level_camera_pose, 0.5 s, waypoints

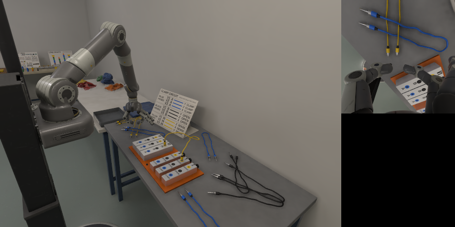R -239 645 1246, 4 100 1, 100 -4 1, 24, tips 0 -25 158, 30 124 157, 0 22 160, -30 125 156. Base. Camera 1619, 1 41 91, 100 -3 0
R440661562504600501600496501024t500500500i500500500m500500500r500500500 B500500500

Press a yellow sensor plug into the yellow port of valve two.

R441671561501600500600499499024t500499500r500499500
